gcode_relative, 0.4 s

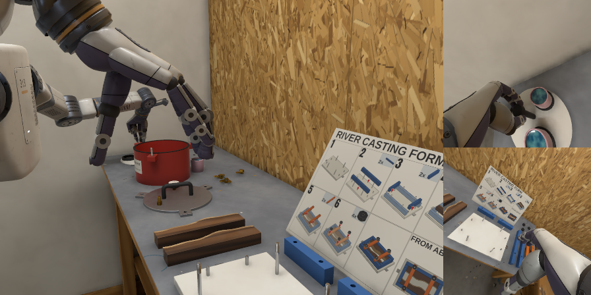R 344 -480 348, 0 0 -100, 100 0 0, 96, tips 15 -12 123, 21 106 124, 4 106 125, -13 107 122, -28 104 102. L 423 748 96, 0 0 -100, 37 -93 1, 18, tips 16 -29 124, 24 -62 125, 6 -64 125, -10 -42 56, -22 -42 51. Camera 304 -891 450, 28 93 -24, 95 -30 -2

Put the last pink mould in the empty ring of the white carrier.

T2 G91 G1 X6.7 Y-6.3 Z5.8 A0.0 B0.0 C0.0 S3.3
